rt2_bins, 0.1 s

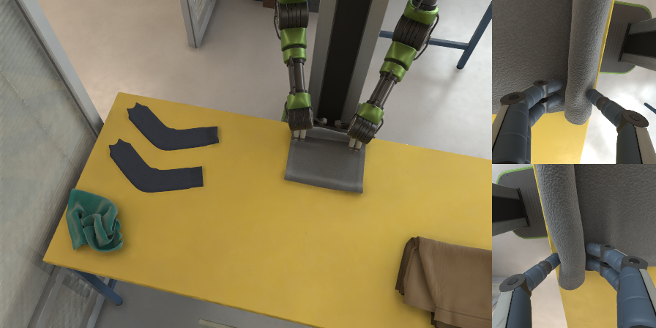R 369 -100 828, -11 0 -99, 99 -1 -11, 34, tips 0 -26 145, 12 25 147, -12 25 146. L 369 98 828, -11 0 -99, -99 1 11, 34, tips 0 26 145, 12 -25 147, -12 -25 146. Base. Camera 1325 -36 2328, -45 -14 -88, -23 97 -3

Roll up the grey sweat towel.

0 129 128 128 128 128 128 187 128 128 128 128 128 128 128 128 128 128 128 128 128 128 128 188 128 128 128 128 128 128 128 128 128 128 128 128
